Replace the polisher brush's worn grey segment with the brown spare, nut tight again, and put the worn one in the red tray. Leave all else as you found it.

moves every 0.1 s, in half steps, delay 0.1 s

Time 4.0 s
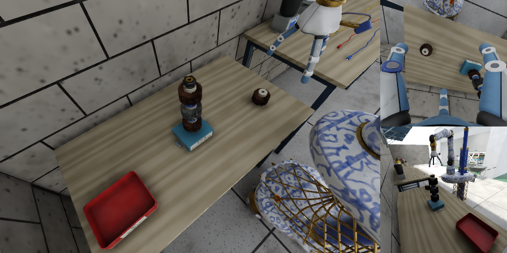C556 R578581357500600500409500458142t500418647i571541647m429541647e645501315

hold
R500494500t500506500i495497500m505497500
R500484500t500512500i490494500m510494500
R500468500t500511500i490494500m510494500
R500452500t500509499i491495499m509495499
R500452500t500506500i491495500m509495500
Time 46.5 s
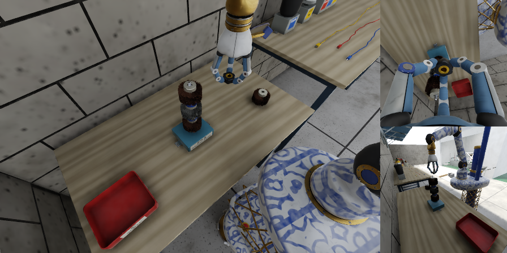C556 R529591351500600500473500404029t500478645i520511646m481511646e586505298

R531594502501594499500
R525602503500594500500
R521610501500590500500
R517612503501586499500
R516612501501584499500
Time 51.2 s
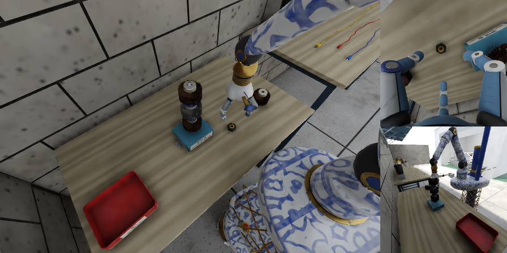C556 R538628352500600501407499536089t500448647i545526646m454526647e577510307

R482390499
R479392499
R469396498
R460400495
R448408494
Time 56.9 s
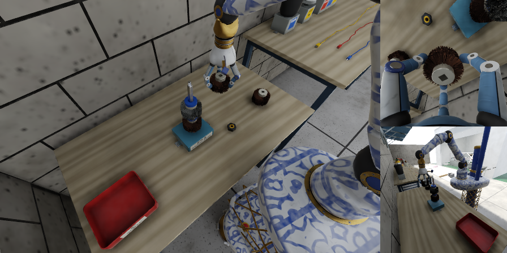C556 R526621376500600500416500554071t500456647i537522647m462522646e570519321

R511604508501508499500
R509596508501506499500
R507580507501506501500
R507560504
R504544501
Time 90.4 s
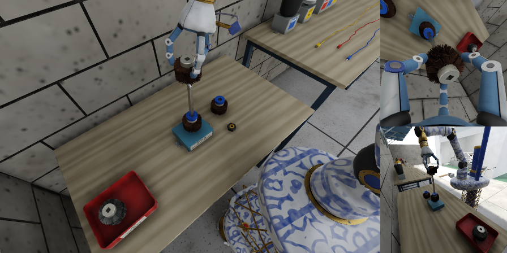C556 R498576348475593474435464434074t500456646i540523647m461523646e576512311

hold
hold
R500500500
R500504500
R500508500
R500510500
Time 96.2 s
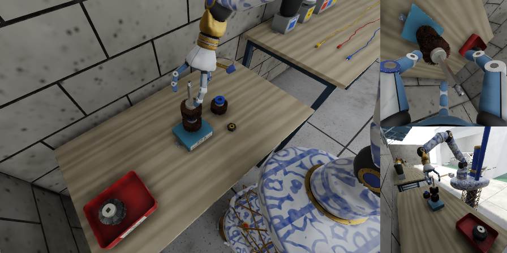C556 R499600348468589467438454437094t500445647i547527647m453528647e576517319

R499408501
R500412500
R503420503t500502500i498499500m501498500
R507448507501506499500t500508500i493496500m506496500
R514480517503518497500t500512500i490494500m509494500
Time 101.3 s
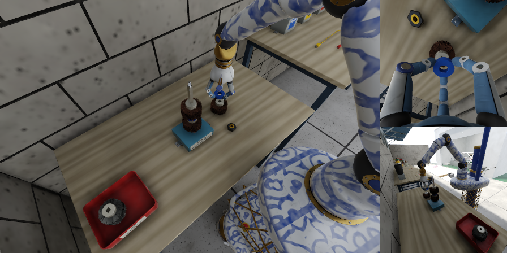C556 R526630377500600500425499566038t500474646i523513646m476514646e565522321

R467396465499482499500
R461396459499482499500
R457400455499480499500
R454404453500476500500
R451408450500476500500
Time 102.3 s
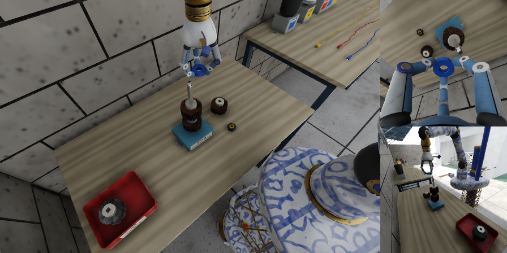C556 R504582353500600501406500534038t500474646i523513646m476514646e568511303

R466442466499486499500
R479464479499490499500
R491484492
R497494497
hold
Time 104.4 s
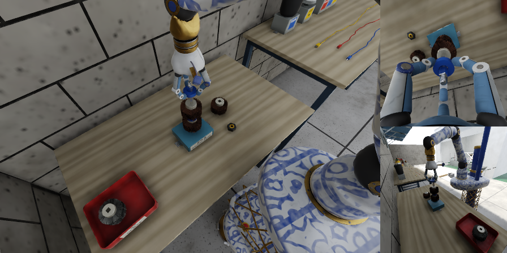C556 R498600346501600500403501525038t500474646i523513646m476514646e563513304

R501544499
R501530499
R501522501
R500518500t500506498i493496497m508495497
R500510500t500502499i498499499m503498499
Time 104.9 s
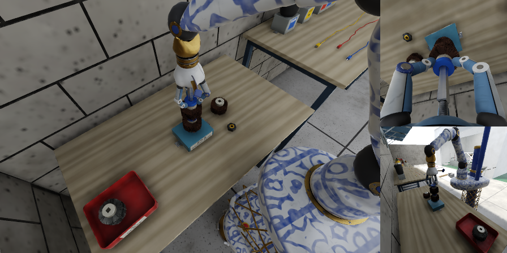C556 R498610346501600500403501525038t500474646i523514646m476513646e560515305

Rt500499500i501500500m499500500
Rt500499500i501501500m499501500
Rt500498500i501501500m498501500
Rt500498500i502501500m498501500
R500500500t500494500i505503500m495503500
Rt500492500i506503500m495504500
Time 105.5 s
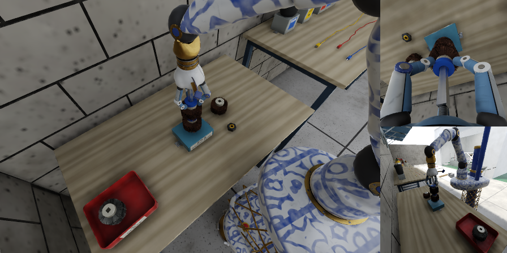C556 R498610346501600500403500525044t500471646i526515646m473515647e560516305

hold
Ri503502500
Ri502501500m499501500
hold
hold
R500486500
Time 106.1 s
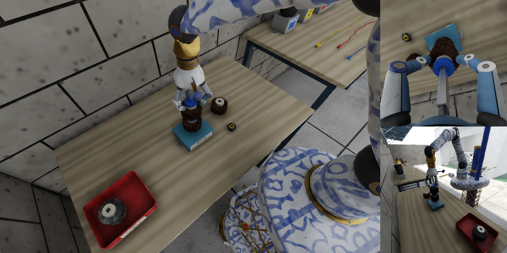C556 R498610346501600500403500525057t500463646i532518646m468518647e560516305

R500468500
R500442500
R500422500
R500410500
R500410500t500497500i503501500m497501500
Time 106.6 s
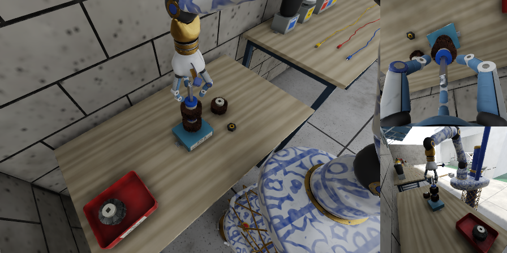C556 R498597346500600500403500525058t500463646i532518646m468518647e562513303

R503414506t500491500i508504500m492504500
R510428513500502500500t500486500i512507500m488507500
R530450532500506500500t500487500i512507500m488507500
R550476552500512500500i508505500
R566494570500518500500
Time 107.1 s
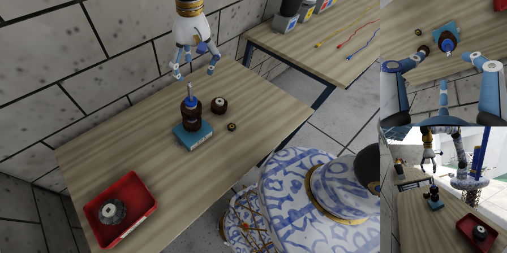C556 R502579351500600500404500528085t500449647i543525646m457525647e566511301

R575506578500520500500
R573528577500520500500
R565554568500520500500
R553580554500522500500
R540594542500524500500
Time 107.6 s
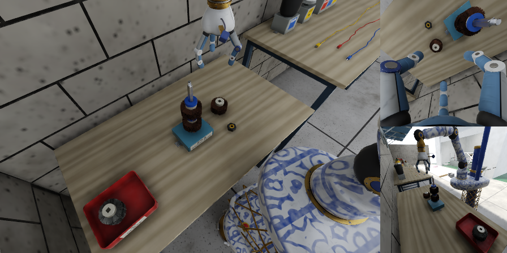C556 R520586370500600500411500545089t500447646i546526646m454526647e571511307

R529604528501524499500
R521610521501522499500
R516610515501520499500
R514608514501518501500
R513606513501516501500
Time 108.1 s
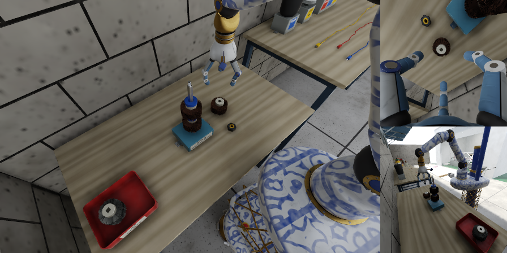C556 R526615377500600500421501562090t500447646i546526646m454526647e568517315

R511594511500516500500
R509570508500512500500
R506546506501508501500
R504520501
hold
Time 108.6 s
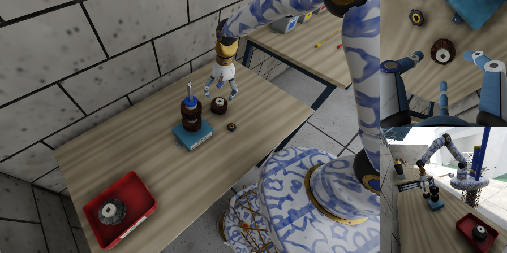C556 R528634379500600500428500570090t500447646i546526646m454526647e564524323

hold
hold
R500510500
R500526500
R499546499
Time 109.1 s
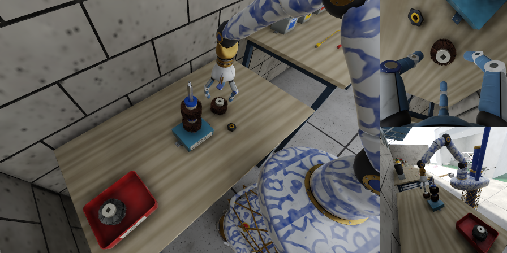C556 R528636379500600500428500570090t500447646i546526646m454526647e564525324

R500562497
R500564497
R501556499
R500542500
R500530500
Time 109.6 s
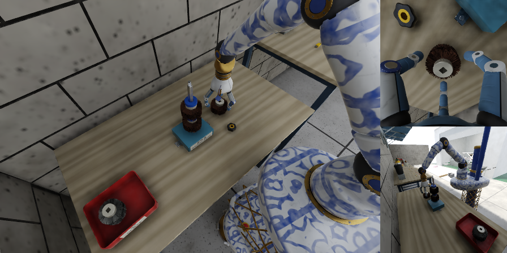C556 R528650379500600500428500570090t500447646i546526646m454526647e561531328

R500516500
hold
hold
R500498500t500503500i497499500m502499500
Rt500509500i493496500m507496500
Rt500512500i489494500m510494500
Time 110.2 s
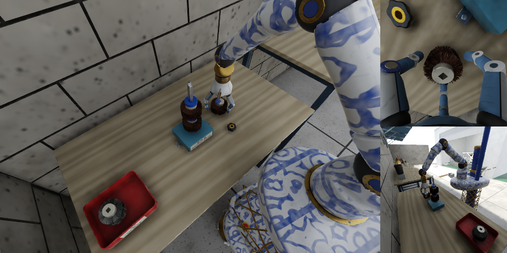C556 R528653379500600500428500570087t500449647i545526646m455526647e560533330

Rt500512500i490494500m510494500
Rt500508500i490494500m510494500
Rt500502500i497498500m503498500
Rt500507498i491494498m510494498
Rt500513497i484491496m516490496
Rt500515496i482490495m518489495
hold
Rt500514497
hold
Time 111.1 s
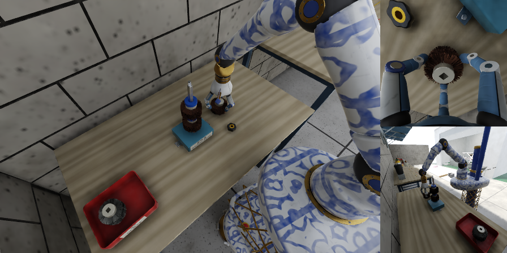C556 R528653379500600500428500570070t500458646i537522647m462522647e560533330

hold
R500486500
R500470500
R499452499
R499438499
R496424496499498499500
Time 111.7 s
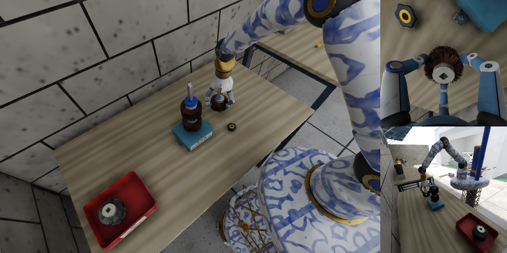C556 R528646379499600500428500570070t500458646i537522647m462522647e561530328

R493412493499496499500
R490398490500494500500
R489390489500494500500
R489388489500494500500
R489390489
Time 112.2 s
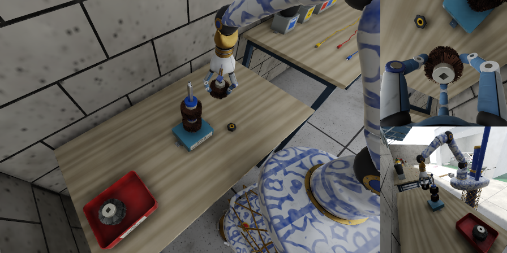C556 R526620376500600500426500567070t500458646i537522647m462522647e566520318

R487388487499494499500
R484390485499494499500
R480392480500494500500
R473394473500492500500
R463402464500492500500
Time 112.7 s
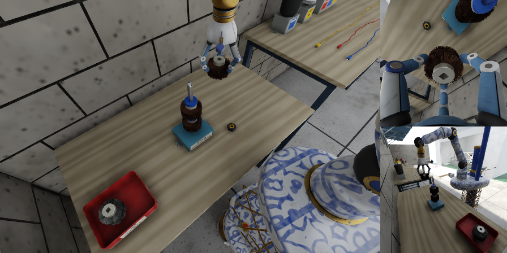C556 R522591372500600501422499563070t500458646i537522647m462522647e571513309

R451416453499494499500
R440440439499494499500
R428464427500494500500
R427484426500494500500
R434492433
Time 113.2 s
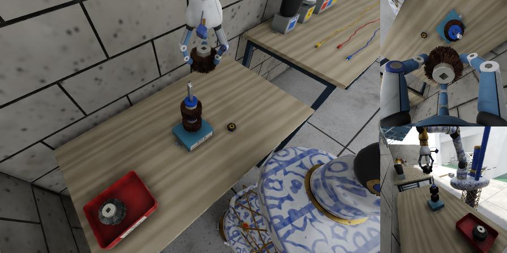C556 R507575356500600501418500558070t500458646i537522647m462522647e568511303

R451496450499496501500
R468498466
R487500485
R496500496
hold
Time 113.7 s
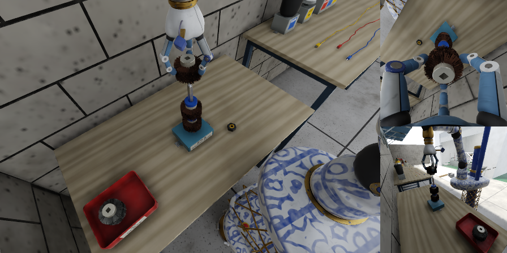C556 R497574346500600500417500556070t500458646i537522647m462522647e564511300

Rm517488495
hold
R500502500
R501506499
R501510499
R503510500
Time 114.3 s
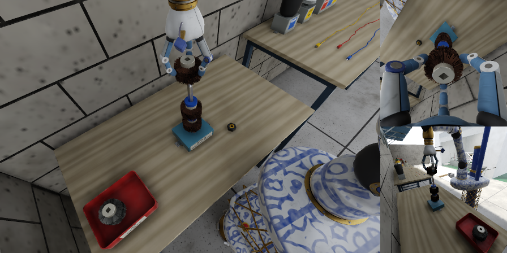C556 R497575346500600500417500556070t500458646i537522647m462522647e564511300

R503510500
R501510499
R500510500
R500510500
R500510500
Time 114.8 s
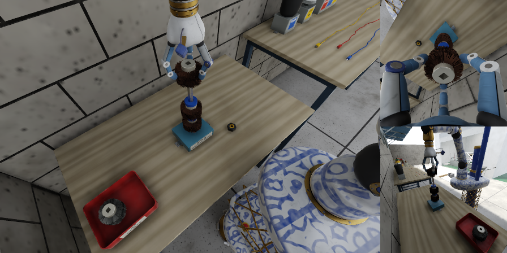C556 R498578346500600500417500556070t500458646i537522647m462522647e565511300

R500510500
R500510500
R501510499
R501510499
R500508500
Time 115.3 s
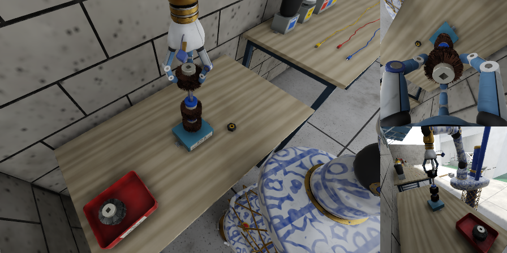C556 R498581346500600500417500556070t500458646i537522647m462522647e564511300

R500510500
R500510500
R500508500
R501508501
hold
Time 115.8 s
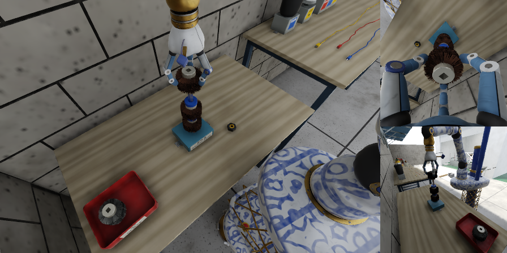C556 R498584346500600500417500556070t500458646i537522647m462522647e564511301

hold
hold
R500510500
R500522500
R500536500
R500544500
